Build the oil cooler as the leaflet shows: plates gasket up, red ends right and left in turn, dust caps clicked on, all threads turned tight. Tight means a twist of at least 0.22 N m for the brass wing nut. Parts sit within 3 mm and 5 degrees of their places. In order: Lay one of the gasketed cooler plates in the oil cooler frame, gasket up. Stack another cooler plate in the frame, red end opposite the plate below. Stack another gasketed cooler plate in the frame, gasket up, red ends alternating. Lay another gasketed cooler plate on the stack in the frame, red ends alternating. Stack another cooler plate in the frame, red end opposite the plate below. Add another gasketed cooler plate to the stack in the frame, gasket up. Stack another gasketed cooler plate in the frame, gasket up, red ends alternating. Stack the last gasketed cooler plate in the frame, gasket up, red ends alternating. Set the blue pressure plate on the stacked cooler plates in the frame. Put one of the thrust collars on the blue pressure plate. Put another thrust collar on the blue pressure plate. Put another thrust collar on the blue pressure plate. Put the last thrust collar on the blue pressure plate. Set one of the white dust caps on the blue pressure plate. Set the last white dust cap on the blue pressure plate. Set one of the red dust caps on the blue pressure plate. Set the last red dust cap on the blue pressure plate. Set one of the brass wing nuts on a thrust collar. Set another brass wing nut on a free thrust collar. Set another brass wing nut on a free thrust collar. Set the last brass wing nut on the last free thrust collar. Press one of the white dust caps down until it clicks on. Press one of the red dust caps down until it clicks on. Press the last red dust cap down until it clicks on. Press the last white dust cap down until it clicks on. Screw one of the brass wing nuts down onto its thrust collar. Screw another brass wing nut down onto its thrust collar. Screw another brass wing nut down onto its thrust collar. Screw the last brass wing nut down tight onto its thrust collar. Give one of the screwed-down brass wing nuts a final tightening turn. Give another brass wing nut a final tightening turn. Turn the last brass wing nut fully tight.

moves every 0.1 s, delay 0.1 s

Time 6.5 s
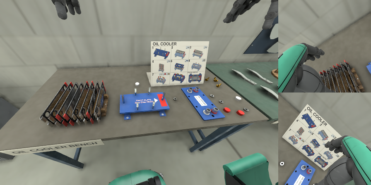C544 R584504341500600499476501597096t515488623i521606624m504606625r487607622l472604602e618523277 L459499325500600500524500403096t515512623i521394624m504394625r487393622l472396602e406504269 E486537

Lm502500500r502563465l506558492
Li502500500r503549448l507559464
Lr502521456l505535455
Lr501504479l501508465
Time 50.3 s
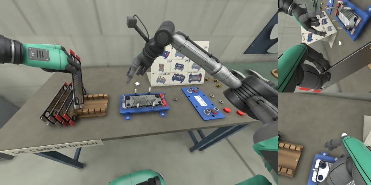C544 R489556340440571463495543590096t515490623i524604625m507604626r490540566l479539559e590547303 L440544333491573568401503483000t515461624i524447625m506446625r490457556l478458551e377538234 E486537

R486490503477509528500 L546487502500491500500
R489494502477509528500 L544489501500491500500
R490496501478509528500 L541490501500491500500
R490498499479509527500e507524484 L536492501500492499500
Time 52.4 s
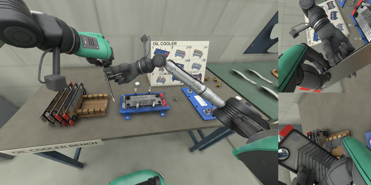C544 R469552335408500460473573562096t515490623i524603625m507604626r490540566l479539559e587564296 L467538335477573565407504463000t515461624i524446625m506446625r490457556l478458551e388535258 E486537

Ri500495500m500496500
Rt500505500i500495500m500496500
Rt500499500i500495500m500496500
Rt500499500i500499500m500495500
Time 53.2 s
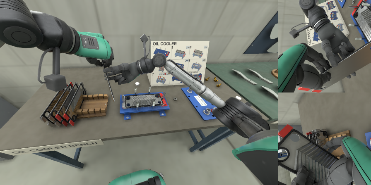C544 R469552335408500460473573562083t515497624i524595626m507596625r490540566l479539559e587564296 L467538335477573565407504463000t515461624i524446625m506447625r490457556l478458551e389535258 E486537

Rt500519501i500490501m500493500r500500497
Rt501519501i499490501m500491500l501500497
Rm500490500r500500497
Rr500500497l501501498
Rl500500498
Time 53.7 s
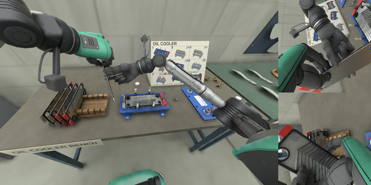C544 R469552335408500460473573562081t515499624i523595626m507595626r490540562l479540556e587564296 L467538335477573565407504463000t515461624i524446625m506447625r490457556l478458551e389535258 E486537

Rr500500497l500500498
hold
Rr500501497l500501498
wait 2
Rr500501498l500501498 L500500500t500493498i499504499m500504498
Lt501500500i500501500m500501500
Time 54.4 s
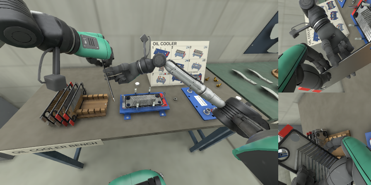C544 R469552335408500460473573562081t515499624i523595626m507595626r490541558l478541552e587564296 L467538335477573565407504463000t515461624i524446625m506446625r490457556l478458551e389535258 E486537

Lt500501500i500499500m500499500
Ri500490501r500501499 Lt500501500i500498500m500498500
Lt500501500i500497500m500497500
Lt500502500i500497500m500497500
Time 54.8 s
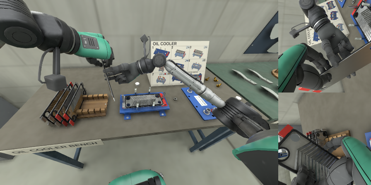C544 R469552335408500460473573562081t515499625i524595626m507595626r490542556l478541551e587564296 L467538335477573565407504463004t516463624i524444626m507444625r490457556l478458551e389535258 E486537

Rr499502499 Lt500507500i500493500m500493500r500502504l500501503
Lt500506500
Lm500495500r500502507l501502506
Ll500501504
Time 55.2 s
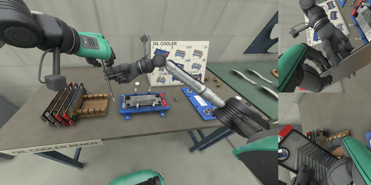C544 R469552335408500460473573562081t515499625i524595626m507595626r490543556l478542551e587564296 L467538335477573565407504463016t515469624i524438626m507438625r490459560l478460554e389535258 E486537

Ll500500503
Lr500500502l500500502
Lr500500502
Lr500500502
L502497497l500500501
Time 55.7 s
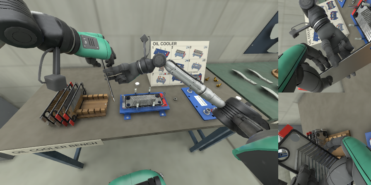C544 R469552335408500460473573562081t515499625i524595626m507595626r489543556l478542551e587564296 L467538335477573565407504463017t516469624i524437626m507437625r490459565l478460558e389535258 E486537

L504493494r500500501
L507486489
L510479484
R507500500505498494500 L498478478l501501501
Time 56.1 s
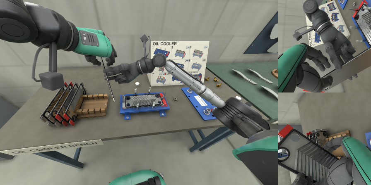C544 R469552335408500460473573562081t515499625i524595626m507595626r489543556l478542551e587564296 L470533330477573565407504463017t516469624i524437626m507437625r490459566l478460559e389533259 E486537

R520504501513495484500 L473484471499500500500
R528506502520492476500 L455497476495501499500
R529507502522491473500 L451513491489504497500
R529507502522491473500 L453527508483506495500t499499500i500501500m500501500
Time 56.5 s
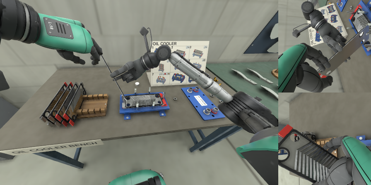C544 R479556336418537456486562577081t515499625i524595626m507595626r489543556l478542551e591556299 L455531322480577560406503465017t516469624i524437626m507437625r490459566l479461560e381533246 E486537

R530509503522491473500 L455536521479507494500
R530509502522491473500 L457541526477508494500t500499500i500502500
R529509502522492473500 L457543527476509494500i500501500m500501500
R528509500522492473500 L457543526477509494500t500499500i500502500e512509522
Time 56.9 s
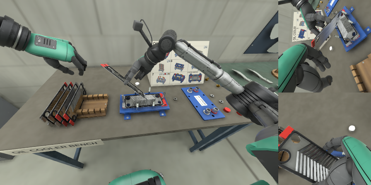C544 R493561337446577466495538592061t515511625i523588626m507588625r489543556l478542551e593547300 L437548330494594533403502476015t515468624i524439626m507438625r490459566l479461560e381539246 E486537

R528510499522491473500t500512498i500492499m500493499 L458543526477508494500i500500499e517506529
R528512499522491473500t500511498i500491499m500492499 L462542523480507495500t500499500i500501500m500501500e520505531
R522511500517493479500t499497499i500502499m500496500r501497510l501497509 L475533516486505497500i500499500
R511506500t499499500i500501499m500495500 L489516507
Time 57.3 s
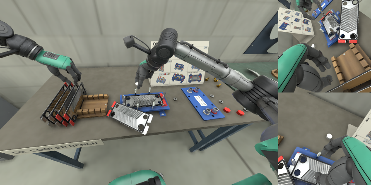C544 R505567338481597488493511599042t516523624i523579626m506580625r490542557l478541552e596543300 L423566338505600505401505486013t515467624i524439625m507439625r490459566l479461560e389542257 E486537

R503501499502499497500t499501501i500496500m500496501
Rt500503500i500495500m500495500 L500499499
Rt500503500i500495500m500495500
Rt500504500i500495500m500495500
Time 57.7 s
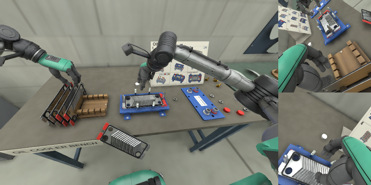C544 R506567338484598489492510599039t515523624i523577625m506575625r490540566l479539560e596543300 L423567339504600505401505486014t515467624i524439625m507439625r490459566l479461560e389542258 E486537

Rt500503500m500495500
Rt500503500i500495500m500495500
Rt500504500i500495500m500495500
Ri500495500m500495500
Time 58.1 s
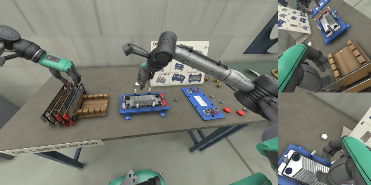C544 R506567338484598489492510599029t515526624i523571625m506569625r490540566l479539560e596543300 L423567339504600505401504486014t515467624i524439625m507439625r490459566l479461560e389542258 E486537

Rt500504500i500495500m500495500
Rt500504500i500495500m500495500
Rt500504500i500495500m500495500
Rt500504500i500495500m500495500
